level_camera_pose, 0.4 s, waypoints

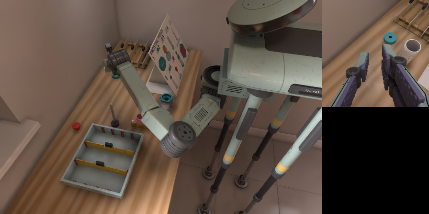R -234 678 866, -34 65 68, 89 0 45, 20. Base. Camera 910, 0 74 67, 100 0 0
R441670466466565568589500545020 B500500500

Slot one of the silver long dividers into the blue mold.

R440671506485565575598501519019
